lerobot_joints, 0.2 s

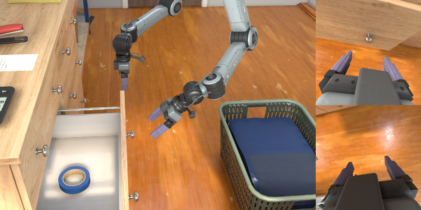R joints 14 -6 -40 68 -27 -81 67, 387 56 445, 0 0 -100, 0 -100 0, 94. L joints -28 -7 49 102 -50 -25 3, 286 444 485, 70 0 -71, 0 -100 0, 94. Torso joints 211. Base. Camera 400 1479 1354, -10 -80 -59, -99 11 2
{"right_j1.pos": 13.8, "right_j2.pos": -6.4, "right_j3.pos": -39.7, "right_j4.pos": 67.6, "right_j5.pos": -27.2, "right_j6.pos": -81.3, "right_j7.pos": 66.9, "right_grip.pos": 100, "left_j1.pos": -27.8, "left_j2.pos": -6.6, "left_j3.pos": 48.9, "left_j4.pos": 102.0, "left_j5.pos": -50.3, "left_j6.pos": -25.3, "left_j7.pos": 2.6, "left_grip.pos": 100, "t1.pos": 211.3, "forward.pos": 0.0, "left.pos": 0.0, "turn_left.pos": 0.0}

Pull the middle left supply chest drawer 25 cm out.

{"right_j1.pos": 13.7, "right_j2.pos": -6.3, "right_j3.pos": -39.8, "right_j4.pos": 67.7, "right_j5.pos": -27.2, "right_j6.pos": -81.3, "right_j7.pos": 67.0, "right_grip.pos": 100, "left_j1.pos": -29.9, "left_j2.pos": -6.9, "left_j3.pos": 50.1, "left_j4.pos": 105.0, "left_j5.pos": -52.5, "left_j6.pos": -24.8, "left_j7.pos": 5.0, "left_grip.pos": 100, "t1.pos": 211.3, "forward.pos": 0.1, "left.pos": 0.0, "turn_left.pos": 0.0}
